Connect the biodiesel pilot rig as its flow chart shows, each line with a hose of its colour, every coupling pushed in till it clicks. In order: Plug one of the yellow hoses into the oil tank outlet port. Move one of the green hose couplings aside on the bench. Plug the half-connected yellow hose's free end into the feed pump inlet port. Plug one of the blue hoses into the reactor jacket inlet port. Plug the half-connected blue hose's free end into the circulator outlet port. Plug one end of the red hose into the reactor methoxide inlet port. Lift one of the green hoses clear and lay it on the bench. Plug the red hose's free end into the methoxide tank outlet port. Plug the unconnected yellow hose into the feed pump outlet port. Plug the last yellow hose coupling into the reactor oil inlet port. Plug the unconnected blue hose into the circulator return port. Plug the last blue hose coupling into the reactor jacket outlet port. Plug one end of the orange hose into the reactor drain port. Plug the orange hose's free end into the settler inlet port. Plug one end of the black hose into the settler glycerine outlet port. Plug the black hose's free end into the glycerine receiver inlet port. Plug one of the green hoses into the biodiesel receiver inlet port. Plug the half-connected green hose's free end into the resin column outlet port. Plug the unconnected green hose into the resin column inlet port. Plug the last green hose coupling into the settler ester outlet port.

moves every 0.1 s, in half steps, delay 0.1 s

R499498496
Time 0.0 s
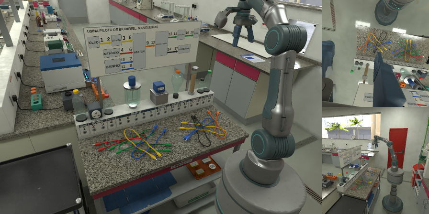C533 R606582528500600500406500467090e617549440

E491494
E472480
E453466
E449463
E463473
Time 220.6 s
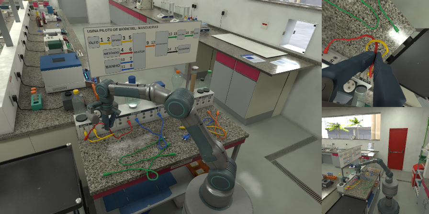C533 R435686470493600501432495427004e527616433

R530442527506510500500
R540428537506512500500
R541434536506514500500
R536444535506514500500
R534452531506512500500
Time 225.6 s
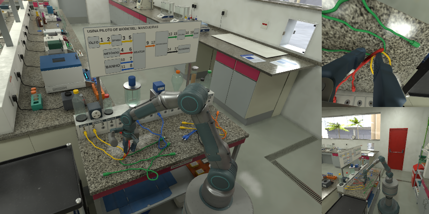C533 R459723466488599500411489455026e539609431

R457484618497496505500
R454482623499494506500
R457482615499494506500
R460484602500494504500
R469488584500496504500
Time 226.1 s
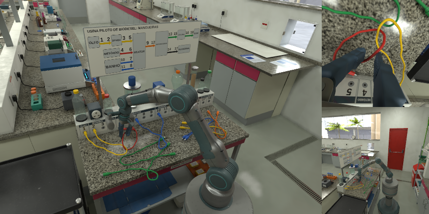C533 R448718494484599496414484451026e530619446

R475490569
R482492548502498504500
R489494533
R495496516501498503500
hold
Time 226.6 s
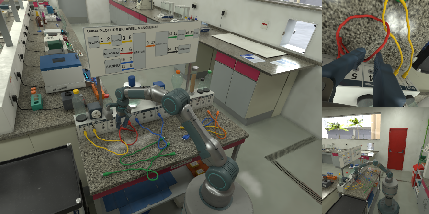C533 R441716510482598495416482449026e525629456

hold
R503496499
hold
hold
R503504499500500500474
R503510499
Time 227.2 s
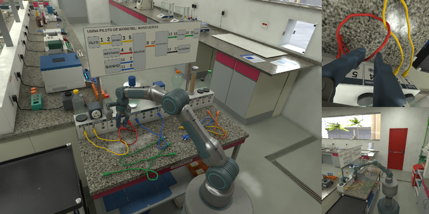C533 R441716511481598495416482449026e525629456

hold
hold
hold
R504498498
hold
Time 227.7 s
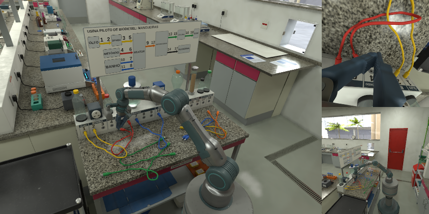C533 R441718511481598495416482449000e524630457

hold
hold
hold
hold
hold
